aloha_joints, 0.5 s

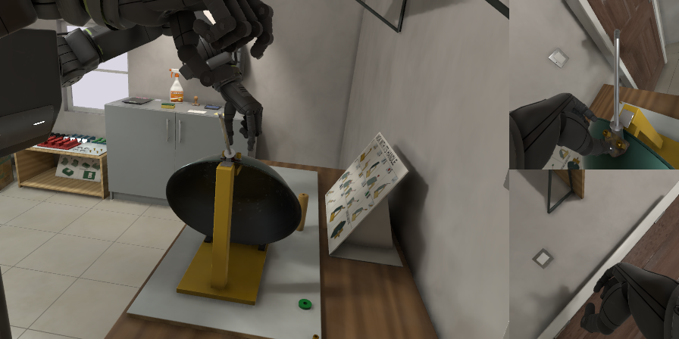R joints 84 63 -56 113 42 -65 50, 602 -280 509, 64 0 -77, 77 0 64, 11, tips 14 23 91, 14 56 92, 5 36 62, -8 34 55, -17 33 50. L joints 126 39 -122 110 85 -46 50, 535 100 335, 0 0 -100, -91 42 0, 24, tips 12 -15 106, 13 -66 108, 5 -39 77, -8 -32 64, -17 -31 55. Torso joints 785. Base. Camera 661 -631 538, -12 94 -33, 99 15 8
[2.197, 0.687, -2.136, 1.927, 1.483, -0.804, 0.869, 0.30, 0.012, -0.015, 0.106, 0.013, -0.066, 0.108, 0.005, -0.039, 0.077, -0.008, -0.032, 0.064, -0.017, -0.031, 0.055, 1.469, 1.105, -0.971, 1.977, 0.733, -1.128, 0.875, 0.13, 0.014, 0.023, 0.091, 0.014, 0.056, 0.092, 0.005, 0.036, 0.062, -0.008, 0.034, 0.055, -0.017, 0.033, 0.050, 0.785, 0.000, 0.000, 0.000]

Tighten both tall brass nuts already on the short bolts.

[2.197, 0.687, -2.137, 1.927, 1.483, -0.804, 0.869, 1.00, 0.013, 0.010, 0.104, 0.018, -0.089, 0.105, 0.003, -0.090, 0.105, -0.010, -0.087, 0.102, -0.024, -0.087, 0.087, 1.469, 1.105, -0.971, 1.977, 0.732, -1.128, 0.875, 0.13, 0.014, 0.023, 0.091, 0.015, 0.055, 0.092, 0.005, 0.036, 0.062, -0.008, 0.034, 0.055, -0.018, 0.033, 0.050, 0.785, 0.000, 0.000, 0.000]
